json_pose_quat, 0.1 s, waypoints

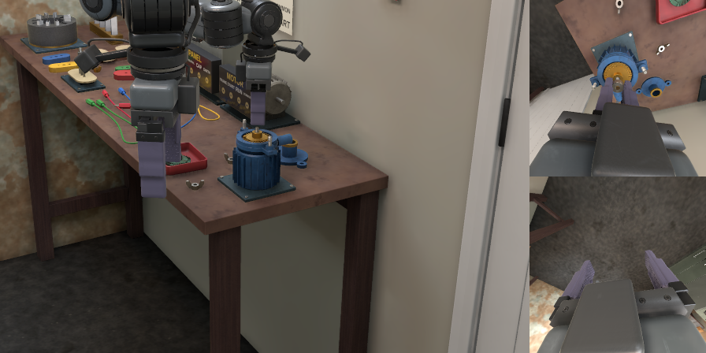R 363 -552 1175, 0 0 -100, 0 -100 0, 94. L 423 154 976, -1 0 -100, -7 100 0, 20. Base. Camera 557 -1520 1622, -6 90 -42, 100 8 1
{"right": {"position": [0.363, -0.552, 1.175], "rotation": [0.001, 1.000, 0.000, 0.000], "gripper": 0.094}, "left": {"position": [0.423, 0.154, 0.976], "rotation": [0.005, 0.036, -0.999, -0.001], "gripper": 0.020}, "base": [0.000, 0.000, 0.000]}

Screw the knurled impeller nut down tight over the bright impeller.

{"right": {"rotation": [0.000, 1.000, 0.000, 0.000]}, "left": {"position": [0.423, 0.154, 0.970], "rotation": [0.003, 0.038, -0.999, -0.002], "gripper": 0.000}, "base": [0.000, 0.000, -0.001]}
